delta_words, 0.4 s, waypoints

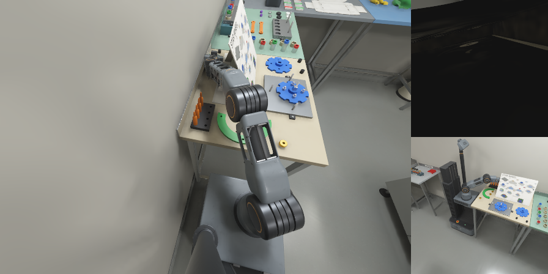R 47 466 780, 7 34 94, -99 -5 9, 41. Base. Head 12 60. Camera 497, 0 87 50, 100 0 0

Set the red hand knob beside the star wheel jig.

R left 1 up 10 near 14 tipaway 0 close 10 B500500500
